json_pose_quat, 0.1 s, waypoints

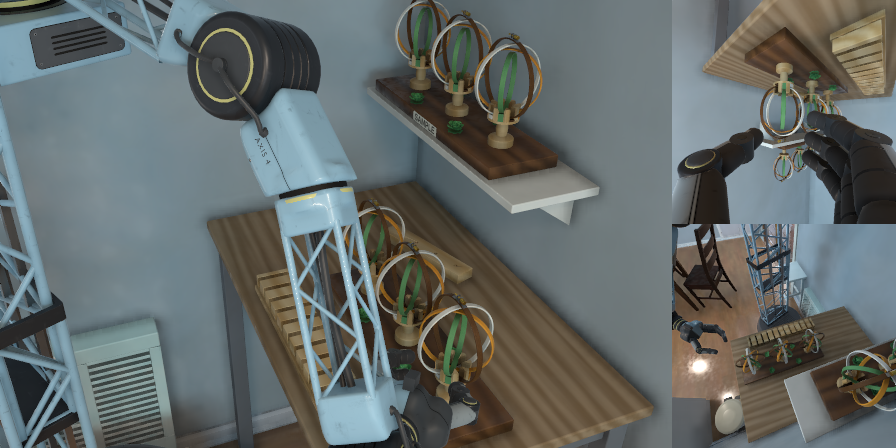R 274 -650 211, 85 38 -36, -41 91 1, 55, tips 0 -40 176, 30 38 178, 0 38 178, -30 38 178. Base. Camera -367 -1114 949, 60 61 -51, 71 -70 0
{"arm": {"position": [0.274, -0.650, 0.211], "rotation": [0.552, -0.169, 0.808, 0.121], "gripper": 0.055, "thumb": [0.000, -0.040, 0.176], "index": [0.030, 0.038, 0.178], "middle": [0.000, 0.038, 0.178], "ring": [-0.030, 0.038, 0.178]}, "base": [0.000, 0.000, 0.000]}

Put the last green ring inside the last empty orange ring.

{"arm": {"position": [0.267, -0.654, 0.213], "gripper": 0.076, "thumb": [0.000, -0.052, 0.176], "index": [0.030, 0.050, 0.178], "middle": [0.000, 0.050, 0.178], "ring": [-0.030, 0.050, 0.178]}}
